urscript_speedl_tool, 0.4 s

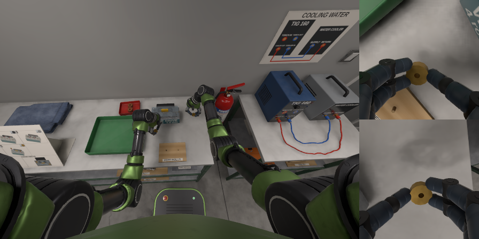R 101 787 555, 9 100 -1, 99 -9 -15, 17, tips 0 -17 144, 12 16 146, -12 17 146. L -161 786 420, -6 100 -7, 61 9 79, 16, tips 0 17 143, 12 -16 146, -12 -16 146. Base. Head 0 57. Camera 1713, 0 84 54, 100 0 0

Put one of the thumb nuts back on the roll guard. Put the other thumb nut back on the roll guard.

speedl(in_tool([0.000, 0.000, 0.000, 0.00, 0.00, 0.00]), a=5) # right
rq_move(252) # right
set_thumb([0.000, -0.004, 0.001]) # right
set_index([0.000, 0.004, 0.000]) # right
set_middle([0.000, 0.005, 0.002]) # right
speedl(in_tool([0.000, 0.000, 0.000, 0.00, 0.00, 0.00]), a=5) # left
rq_move(253) # left
set_thumb([0.000, 0.000, 0.000]) # left
set_index([0.000, 0.000, 0.000]) # left
set_middle([0.000, 0.000, 0.000]) # left
set_base([0.000, 0.000, 0.000])
set_head([0.00, 0.00])
